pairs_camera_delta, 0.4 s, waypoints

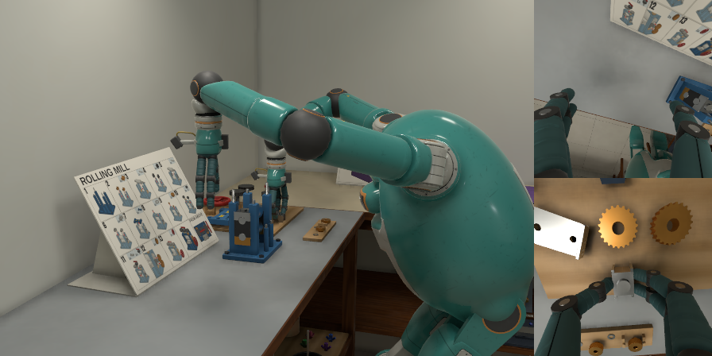R 31 110 1977, 2 97 24, 34 -23 91, 22, tips 0 -20 144, 12 20 146, -12 20 146. L -125 35 1416, 1 98 22, 7 -22 97, 126, tips 0 75 145, 12 -74 147, -12 -74 147. Base. Camera 1369, -1 -98 -22

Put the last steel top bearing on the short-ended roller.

R: position x=+0 y=-9 z=-3 grip=-15 thumb thumb_x=+0 thumb_y=+23 thumb_z=-10 index index_x=+0 index_y=-20 index_z=-7 middle middle_x=+0 middle_y=-19 middle_z=-7 | L: position x=+0 y=+0 z=+0 | base forward=+0 left=+0 turn_left=+0.0
